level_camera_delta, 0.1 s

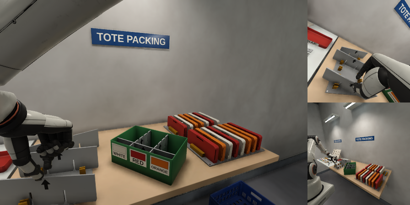R -291 274 352, -1 100 7, -3 -7 100, 3, tips 22 48 176, 22 85 178, 9 62 105, -14 58 94, -30 56 84. Base. Camera 395, 0 24 97, 100 -2 0

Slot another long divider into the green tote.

R500514500500500500500t500500500i499499500m500500500r500500500l500500500 B500500500
